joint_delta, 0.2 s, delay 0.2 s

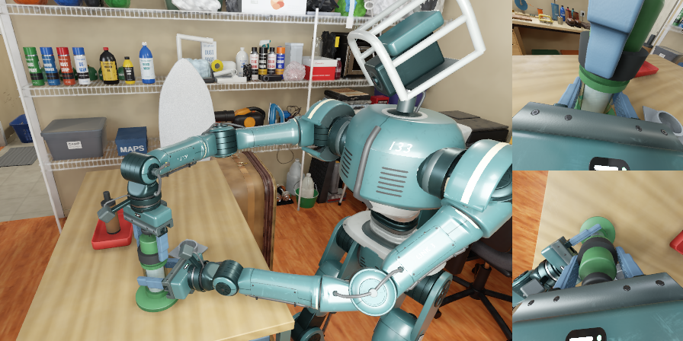R joints 84 27 -76 60 -101 97 9, 598 -214 145, 0 0 -100, 38 -93 0, 64. L joints 49 -10 -63 49 -139 6 -3, 606 -225 71, 61 -77 -19, -78 -63 0, 55. Torso joints 432. Base. Camera 745 405 628, -53 -74 -42, -82 57 2

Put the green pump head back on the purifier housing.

R489498518500480506972491 L500497502491499504501490 B500500500
